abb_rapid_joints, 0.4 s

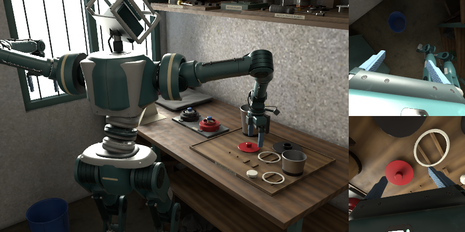R joints 22 106 -61 108 -85 49 72, 263 -530 75, 0 1 -100, -92 -39 0, 110. L joints 56 131 -56 129 111 -82 13, 195 476 285, -1 0 -100, 17 -99 0, 110. Torso joints 398. Base. Camera -1211 -536 779, 90 23 -38, 24 -97 -3
T_ROB_R: MoveAbsJ [21.8,105.6,-61.3,107.8,-85.5,49.2,71.8], vmax, fine, tool0;
T_ROB_R: g_MoveTo 110.0;
T_ROB_L: MoveAbsJ [56.0,130.9,-55.9,129.3,110.9,-82.2,13.3], vmax, fine, tool0;
T_ROB_L: g_MoveTo 110.0;
Set_torso [397.7];
Set_base [0.0,0.0,0.0];

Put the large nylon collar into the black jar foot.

T_ROB_R: MoveAbsJ [24.0,108.7,-74.4,100.1,-75.8,40.3,53.7], vmax, fine, tool0;
T_ROB_L: MoveAbsJ [56.0,130.8,-55.9,129.3,110.9,-82.2,13.4], vmax, fine, tool0;
Set_base [0.0,-0.2,0.0];
